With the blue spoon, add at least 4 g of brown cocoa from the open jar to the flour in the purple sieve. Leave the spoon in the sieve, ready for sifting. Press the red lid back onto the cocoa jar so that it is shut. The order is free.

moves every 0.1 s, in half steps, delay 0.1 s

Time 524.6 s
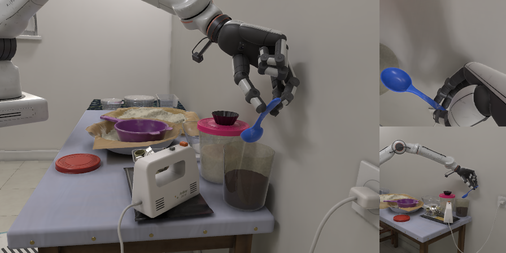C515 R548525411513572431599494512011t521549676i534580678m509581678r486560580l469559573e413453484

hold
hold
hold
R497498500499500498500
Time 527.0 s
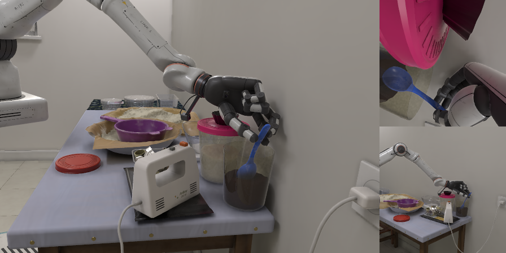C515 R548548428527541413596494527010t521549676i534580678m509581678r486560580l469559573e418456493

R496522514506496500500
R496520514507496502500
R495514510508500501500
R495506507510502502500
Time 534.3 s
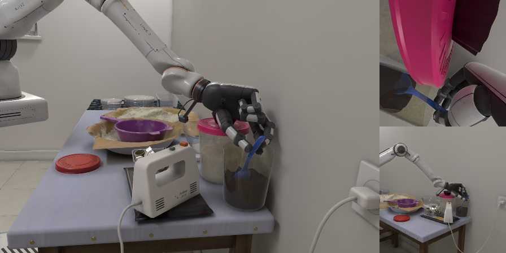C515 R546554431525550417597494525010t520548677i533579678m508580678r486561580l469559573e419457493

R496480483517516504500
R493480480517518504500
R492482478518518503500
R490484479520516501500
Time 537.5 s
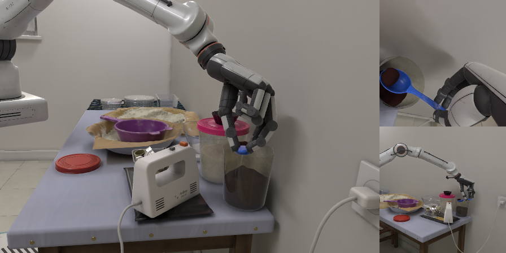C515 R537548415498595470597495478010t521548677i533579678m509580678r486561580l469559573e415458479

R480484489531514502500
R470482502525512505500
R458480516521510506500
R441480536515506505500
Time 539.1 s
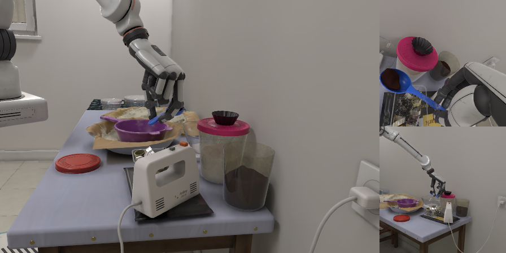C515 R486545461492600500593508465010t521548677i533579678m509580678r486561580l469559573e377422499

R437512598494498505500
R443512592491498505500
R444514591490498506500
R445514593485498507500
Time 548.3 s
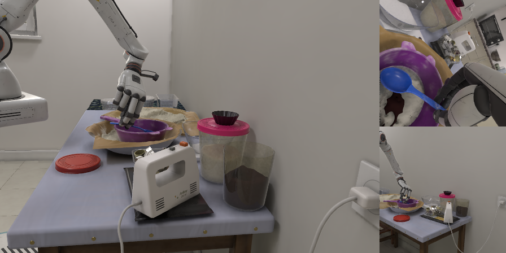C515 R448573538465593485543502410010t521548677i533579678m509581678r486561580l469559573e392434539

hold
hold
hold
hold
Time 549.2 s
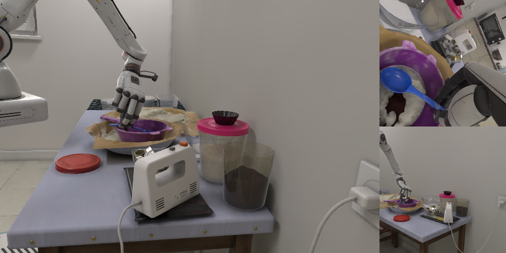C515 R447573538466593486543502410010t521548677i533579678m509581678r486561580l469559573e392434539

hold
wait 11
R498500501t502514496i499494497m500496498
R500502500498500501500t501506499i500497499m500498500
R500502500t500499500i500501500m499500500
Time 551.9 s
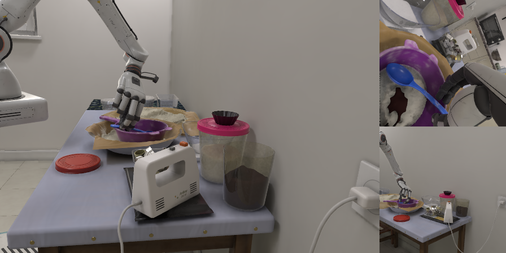C515 R447574538464592485543502410031t521540677i533592678m509593677r486557593l470555583e393435540

Rr500500501
hold
Rm499500500
hold
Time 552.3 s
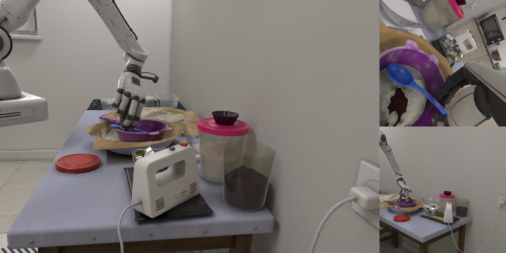C515 R447574538464592485543502410031t521540677i533592678m509593678r486557594l470555584e393435540

Rm500499500
hold
hold
hold
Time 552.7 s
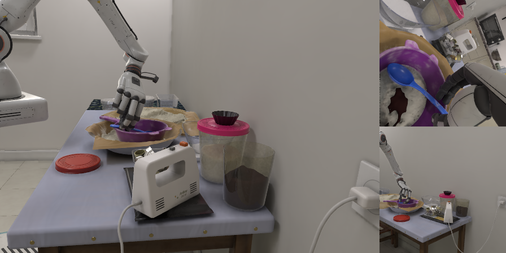C515 R447574538464592485543502410031t521540677i533592678m509592678r486557594l470555584e393435540

hold
hold
hold
hold
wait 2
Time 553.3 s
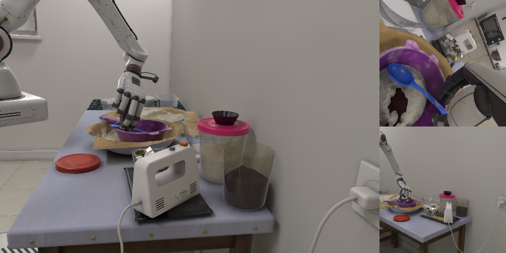C515 R447574538464592485543502410031t521540677i533592678m509592678r486557594l470555584e393435540

hold
hold
hold
hold
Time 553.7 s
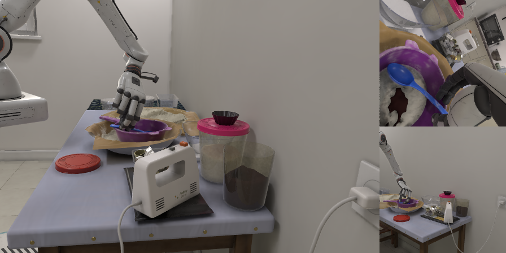C515 R447574538464592485543502410031t521540677i533592678m509592678r486557594l470555584e393435540

hold
hold
hold
hold
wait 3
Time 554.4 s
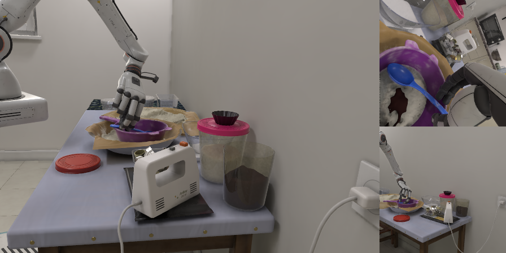C515 R447574538464592485543502410031t521540677i533592678m509592678r486557594l470555584e393435540

hold
hold
hold
hold
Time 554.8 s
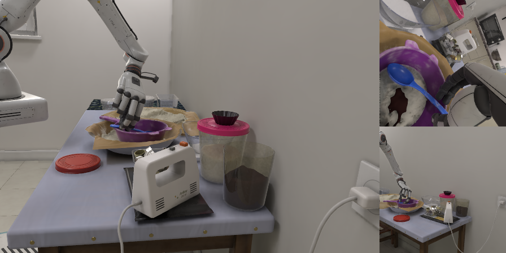C515 R447574538464592485543502410031t521540677i533592678m509592678r486557594l470555584e393435540

hold
hold
hold
hold
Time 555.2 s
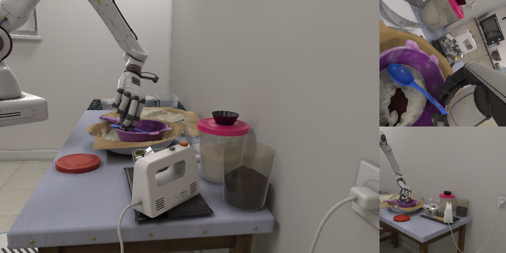C515 R447574538464592485543502410031t521540677i533592678m509592678r486557594l470555584e393435540

hold
hold
hold
hold
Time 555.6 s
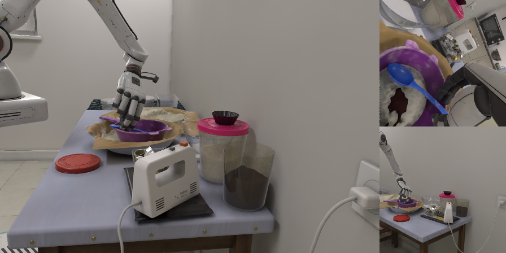C515 R447574538464592485543502410031t521540677i533592678m509592678r486557594l470555584e393435540

hold
hold
hold
hold
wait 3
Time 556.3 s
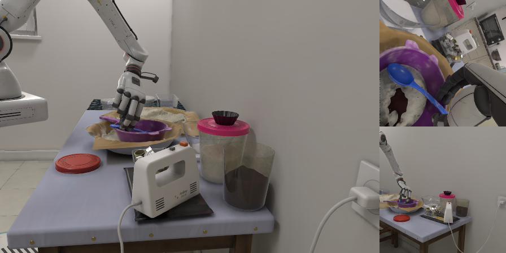C515 R447574538464592485543502410031t521540677i533592678m509592678r486557594l470555584e393435540

hold
hold
R503488500i500501500
R506476500t500494500i500506500m500506500
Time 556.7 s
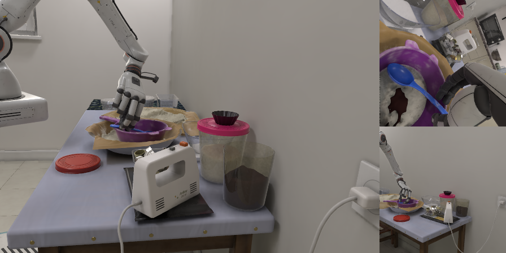C515 R447574538464592485543502410031t521540677i533592678m509592678r486557594l470555584e393435540

R502464496500500497500t500489500i500512500m500512500
R492456488502502496500t500485500i500515500m500516500
R484458472503504492500t500483500i500516500m500516500
R475468456505508488500t500483500i500516500m500516500
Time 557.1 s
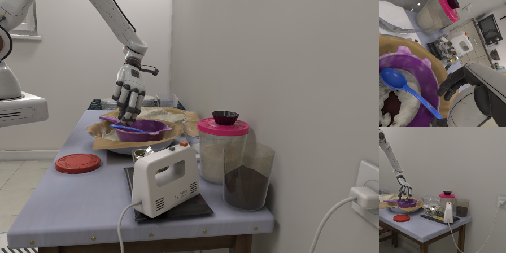C515 R447566537466593487542502409059t521527677i533607678m509607678r486557594l470555584e389431537

R463480434504514486500t500483500i500517500m500516500
R456490416502520485500t500483500i500517500m500517500
R451500404500526484500t500483500i500517500m500517500
R449508401500528484500t500483499i500516499m500517499
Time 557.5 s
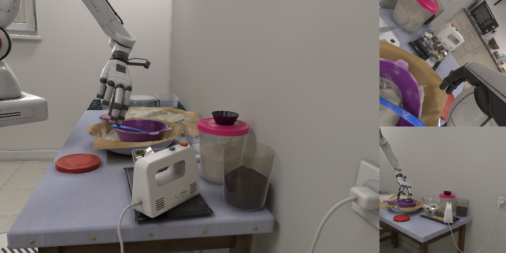C515 R440563522476597493531501405104t521504677i533630679m509629678r486557594l470555584e379424527

R447514400498526486500t500484498i500511500m500516500
R450518403498522489500t500489498i500506500m500511500
R454522410498520491500i500505499
R457528421496516493500
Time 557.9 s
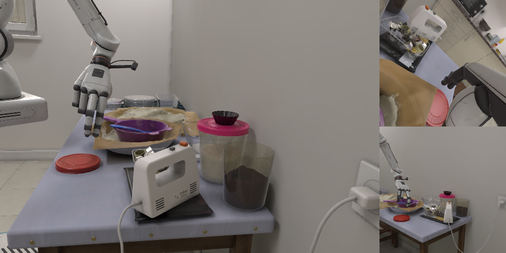C515 R430567501485599498513500401136t521485675i534645678m509648678r486557594l470555584e371420519

R465536435496512493500i500503499
R472544450
R480546467497504497500
R487542482497502497500
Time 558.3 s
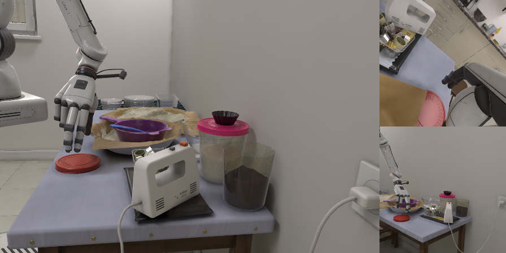C515 R423575488489599499505500400136t521484675i534648677m509649678r486557594l470555584e373420515

R492532491
R496520495
R499508498499500498500
hold
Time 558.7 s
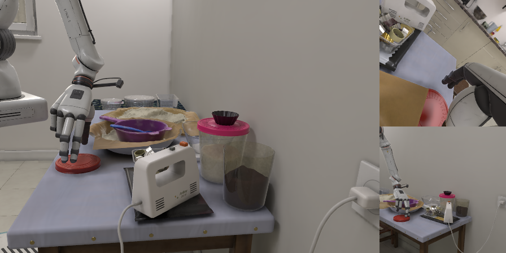C515 R422581486490599498504499400136t521484675i534648677m509649678r486557594l470555584e380423515

hold
hold
R500500500
Ri497505498m496508499
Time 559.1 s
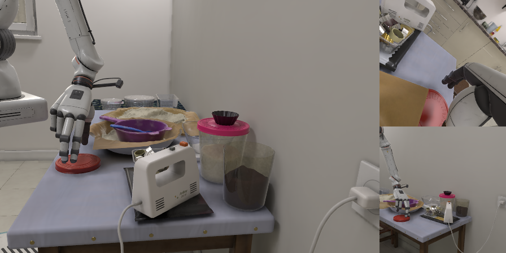C515 R422581486490600498504499400136t521484675i534648677m509649678r486557594l470555584e380423515

Rt500494498i498512495m496513498
Ri499513495m498512498
Ri500509496m500507499
hold
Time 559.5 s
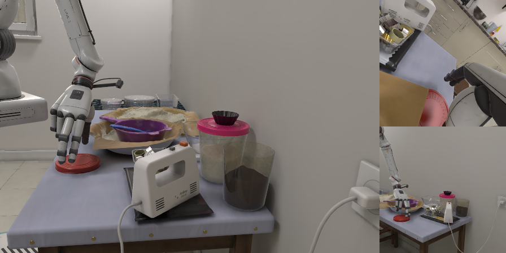C515 R422581486490600498504499400136t521479673i532661672m506662676r486557594l470555584e380423515

hold
hold
hold
hold
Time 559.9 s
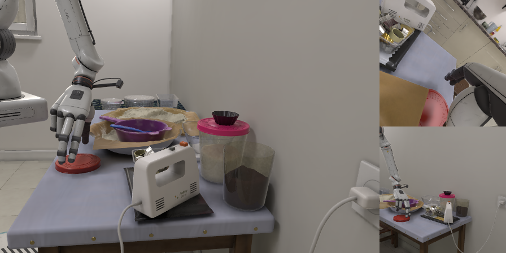C515 R422581486490600498504499400136t521478673i532663671m506664676r486557594l470555584e380423515

hold
hold
hold
hold
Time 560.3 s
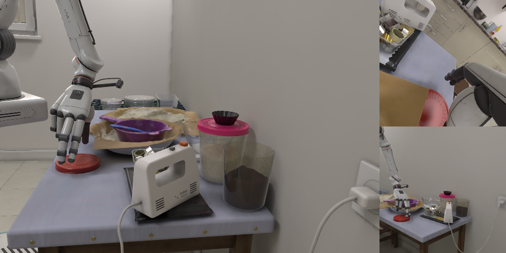C515 R422581486490600498504499400136t521478673i532663671m506664676r486557594l470555584e380423515

hold
hold
hold
hold
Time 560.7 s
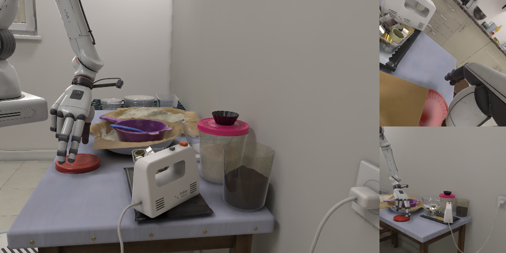C515 R422581486490600498504499400136t521478673i532663671m506664676r486557594l470555584e380423515

hold
hold
R500506503
R501516504
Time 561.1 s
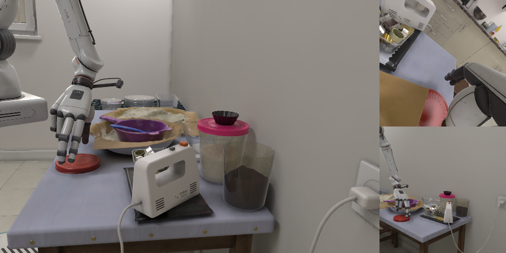C515 R422581486490600498504499400136t521478673i532663671m506664676r486557594l470555584e380423515

R501528507
R499536508
R499534508
R498528504
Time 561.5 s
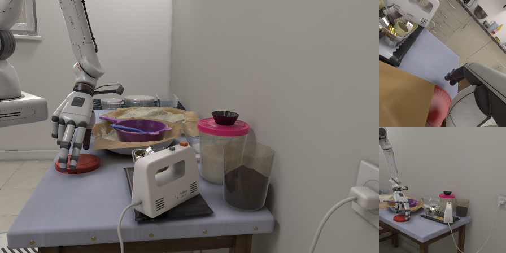C515 R422588487490599498504498400136t521478673i532663671m506664676r486557594l470555584e387426517

R498520501
R500510500
R500504500
hold
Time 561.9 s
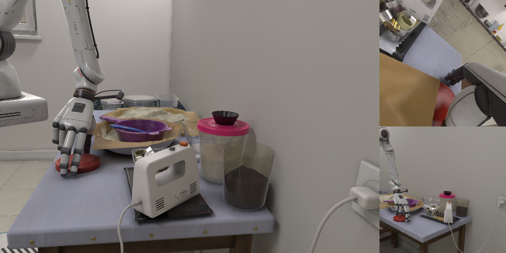C515 R422592488490600498504498400136t521478673i532663671m506664676r486557594l470555584e392429518

hold
hold
hold
hold
hold
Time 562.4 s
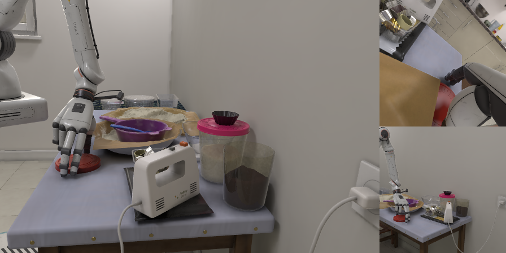C515 R422592488490600498504499400136t521478673i532663671m506664676r486557594l470555584e392429518

hold
hold
hold
hold
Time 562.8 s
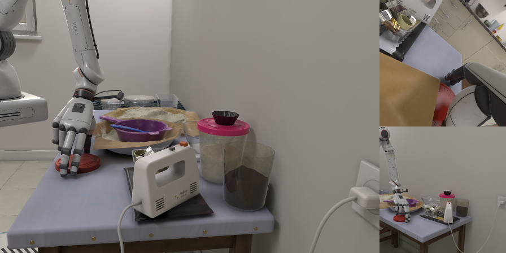C515 R422592488490600498504498400136t521478673i532663671m506664676r486557594l470555584e392429518

hold
hold
hold
hold
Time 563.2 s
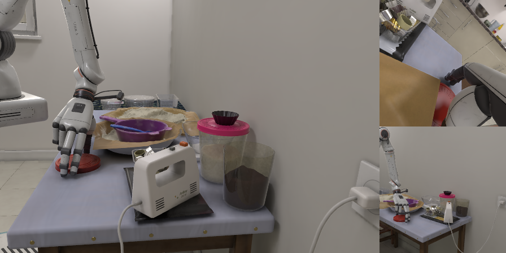C515 R422592488490600498504498400136t521478673i532663671m506664676r486557594l470555584e392429518

hold
hold
hold
hold
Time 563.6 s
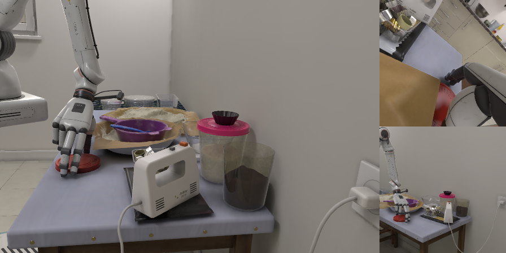C515 R422592488490600498504498400136t521478673i532663671m506664676r486557594l470555584e392429518

hold
hold
hold
hold
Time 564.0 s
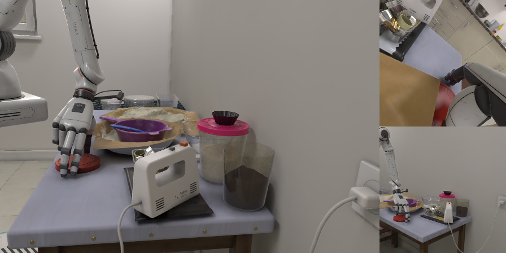C515 R422592488490600498504498400136t521478673i532663671m506664676r486557594l470555584e392429518

hold
hold
hold
hold
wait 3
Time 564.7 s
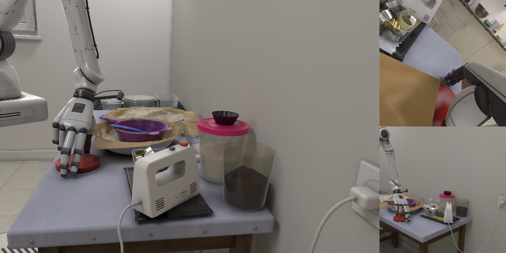C515 R422592488490600498504498400136t521478673i532663671m506664676r486557594l470555584e392429518

hold
R500500500t500510503i502482507m503481501
R500502500t500515504i502476508m503476502
Rt500509503i501485505m502488501
Rt501516504i500492502m501490501r500500498l500501498
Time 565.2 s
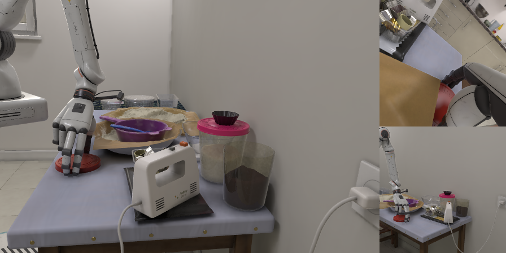C515 R422592488490600498504498400136t521486675i533644678m509646677r486557594l470555584e393429518

Rt501528505i499487503m500486501r500500496l501501496
Rt501538505i499483504m500482501r500500496
Rr500500496l501501496
Rt502536504i499483503m500483501r500500496l501501496
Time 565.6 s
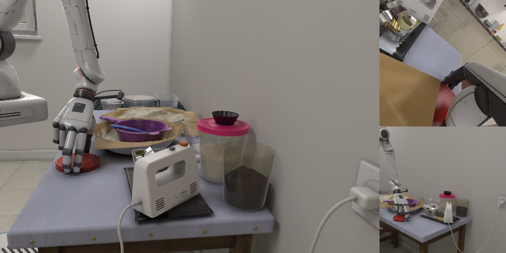C515 R422592488490600498504498400130t520491677i533642679m509642678r486557590l470556580e392429518

Rr500500496l500501497
Rm500484500r500501496l500501497
Rr499501496l500501497
hold
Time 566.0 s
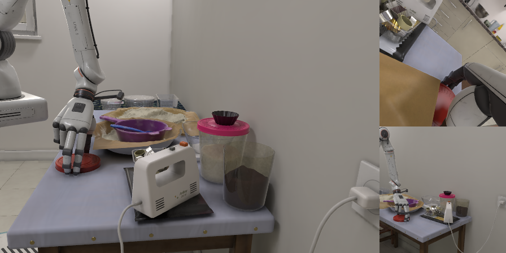C515 R422592488491600498504498400129t521491677i533641679m509641678r486558584l470558576e392429518

Rr499501497l500501498
hold
Rr500502498l500501498
hold
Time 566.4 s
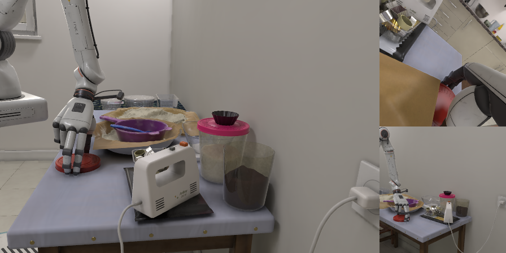C515 R422592488491600498504498400129t521491677i533641679m509641678r486559581l469559573e392429518

hold
Rr500502499
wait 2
R499500496
R498496491
